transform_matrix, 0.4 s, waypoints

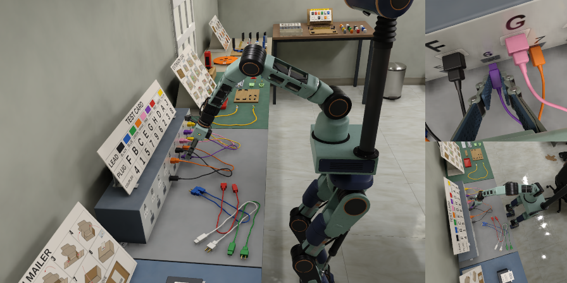R 658 -110 57, 46 0 -89, -1 -100 0, 20. Base. Camera 260 1380 968, 16 -86 -48, -99 -15 -7
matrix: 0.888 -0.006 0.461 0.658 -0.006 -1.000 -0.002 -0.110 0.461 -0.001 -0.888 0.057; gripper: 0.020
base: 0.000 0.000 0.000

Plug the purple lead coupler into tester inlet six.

matrix: 0.886 0.001 0.464 0.666 0.001 -1.000 0.000 -0.109 0.464 0.001 -0.886 0.057; gripper: 0.000
